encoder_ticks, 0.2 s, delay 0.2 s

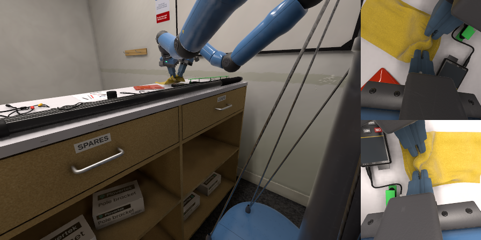R joints 9 45 77 22 -110 -89, 695 -235 962, 22 32 -92, 97 -4 22, 4. L joints -27 57 50 20 -83 -52, 698 -176 963, 20 -47 -86, -97 -20 -12, 3. Torso joints 598. Camera -40 567 1041, 64 -69 -34, -74 -67 -2
2152,2560,2924,2297,796,1034,4,1746,2701,2612,2271,1106,1453,3,598

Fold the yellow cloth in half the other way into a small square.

2152,2558,2927,2297,796,1034,0,1746,2697,2617,2271,1105,1454,0,598
